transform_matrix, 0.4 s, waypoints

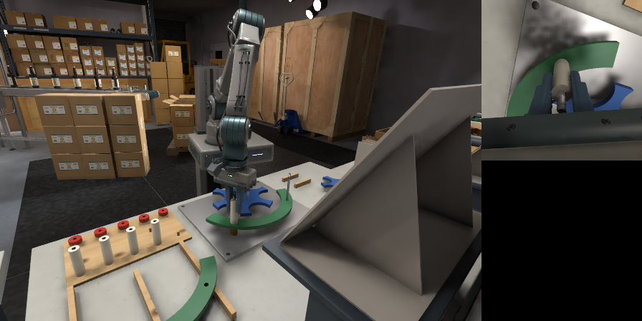R 538 -121 98, 0 0 -100, -78 -62 0, 20. Base. Camera 1098 -338 470, -86 36 -36, 38 93 2
matrix: 0.622 -0.783 0.001 0.538 -0.783 -0.622 -0.003 -0.121 0.003 0.002 -1.000 0.098; gripper: 0.020
base: 0.000 0.000 0.000

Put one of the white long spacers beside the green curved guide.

matrix: 0.622 -0.783 0.002 0.538 -0.783 -0.622 0.000 -0.121 0.001 -0.001 -1.000 0.098; gripper: 0.038
